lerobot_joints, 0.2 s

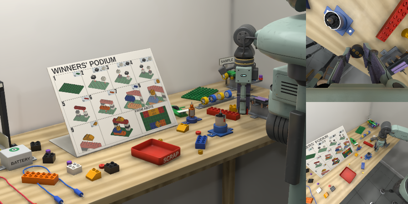R joints 91 105 -71 119 -67 99 -8, 569 -183 79, 0 0 -100, 65 -76 -1, 34. Torso joints 532. Camera -504 1018 617, 76 -57 -31, -61 -79 -3
{"j1.pos": 91.0, "j2.pos": 105.1, "j3.pos": -70.7, "j4.pos": 118.9, "j5.pos": -67.0, "j6.pos": 98.8, "j7.pos": -7.9, "grip.pos": 28, "t1.pos": 532.5}

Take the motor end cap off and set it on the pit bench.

{"j1.pos": 91.5, "j2.pos": 102.8, "j3.pos": -74.4, "j4.pos": 121.6, "j5.pos": -70.8, "j6.pos": 96.2, "j7.pos": -7.3, "grip.pos": 12, "t1.pos": 533.0}
